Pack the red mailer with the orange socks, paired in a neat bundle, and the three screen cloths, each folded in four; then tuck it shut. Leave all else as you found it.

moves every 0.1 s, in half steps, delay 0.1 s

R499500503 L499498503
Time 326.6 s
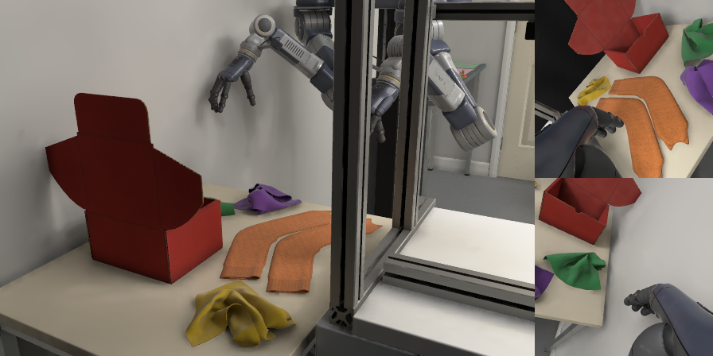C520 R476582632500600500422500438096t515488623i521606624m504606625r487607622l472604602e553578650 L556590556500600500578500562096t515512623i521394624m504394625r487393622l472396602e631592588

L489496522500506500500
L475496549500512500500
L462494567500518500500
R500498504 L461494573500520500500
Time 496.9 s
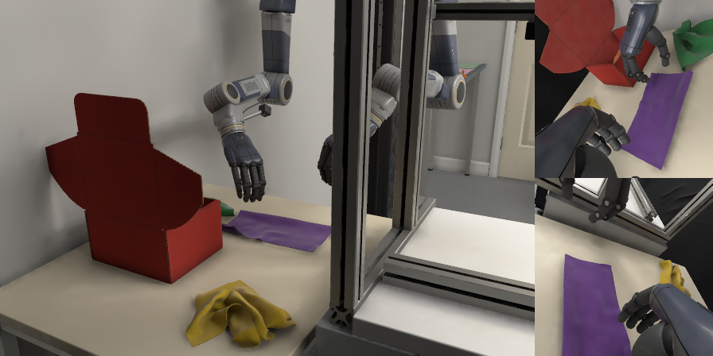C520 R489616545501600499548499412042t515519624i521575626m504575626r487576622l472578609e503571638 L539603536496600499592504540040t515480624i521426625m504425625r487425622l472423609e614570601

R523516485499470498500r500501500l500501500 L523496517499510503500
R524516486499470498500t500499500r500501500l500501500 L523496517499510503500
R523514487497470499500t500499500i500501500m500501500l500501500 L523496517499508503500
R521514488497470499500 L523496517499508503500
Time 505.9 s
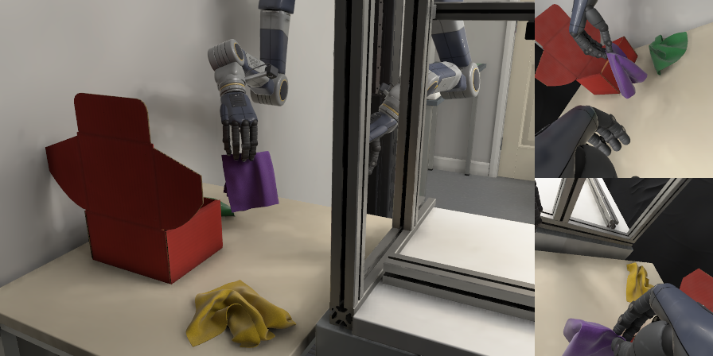C520 R487590540501600496526496403001t515539624i521555625m504555625r487551622l472553609e500571632 L550602543491600498596509526040t515480624i521426625m504425625r487425622l472423609e626564609

hold
Rt500499500
hold
hold
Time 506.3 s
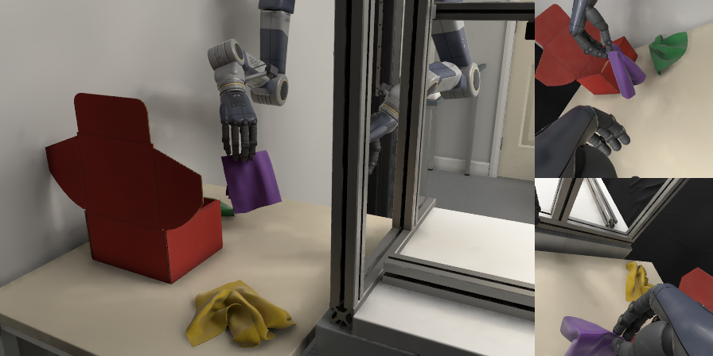C520 R487590540501600497526496403002t515539624i521555625m504555625r487551622l472553609e500571632 L550602543491600498596509526040t515480624i521426625m504425625r487425622l472423609e626564609

Ri500501500
Rt500499501i500502501m500502501r500506500l501505500
hold
Ri500501500r500506500l500505500
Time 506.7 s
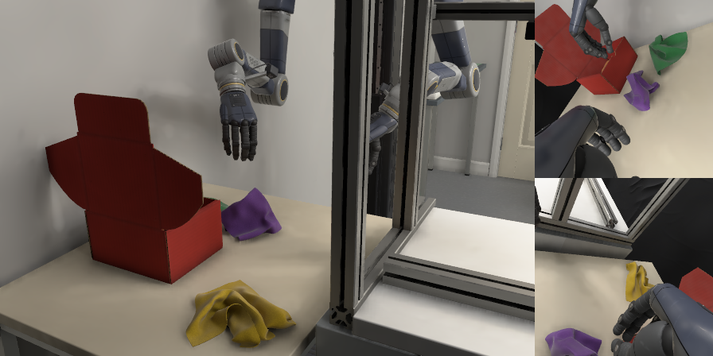C520 R487590540501600497526496403004t515538624i521556626m504556625r487554622l473555609e500571632 L550602543491600498596509526040t515480624i521426625m504425625r487425622l472423609e626564609

Rl500503500
Rr500501500
R500500504t500497500i500503500m500502500r500502500l500504500 L498498501t500497500i500503500m500503500r500503500l500503500
R493502520500496500500t500496500i500504500m500503500r500503500l500504500 L478500489499500498500t501496500i500502500m500501500
R481504540502492499500t500497500i500502500l500502500 L453504478500498496500t500497500i500502500m500502500l500502500
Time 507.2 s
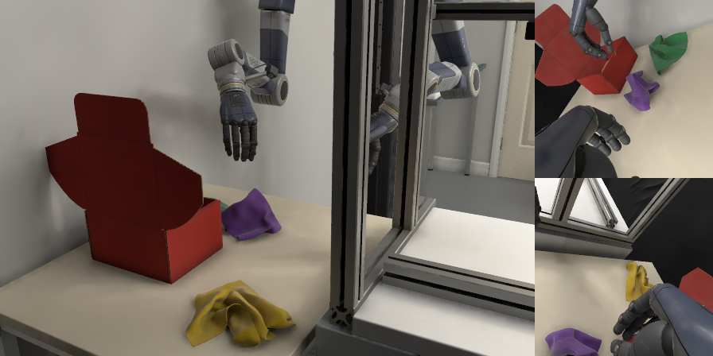C520 R487590540501600497526497403006t515537625i521557625m504557626r487558622l473560609e500571632 L550602543491600498596509526039t515480624i521426625m504426625r487426622l472424609e626564609

R475506549502492499500t500495500i500505500m500505500r500505500l500505500 L439504473502498495500t500498500i500501500r500504500l500504500
R475506549503492501500t500498500i500502500m500503500r500503500l500502500 L438502471503498496500t500494499i500503500m500502500r500505500l500505500
R476506550501490502500t500493500i500507500m500507500r500507500l500507500 L439502470500496496500t500496500i500505500m500505500r500505500
R477506552501490502500t500498500i500502500m500502500r500502500l500502500 L440504472500496496500t500496500i500505500r500505500l501505500
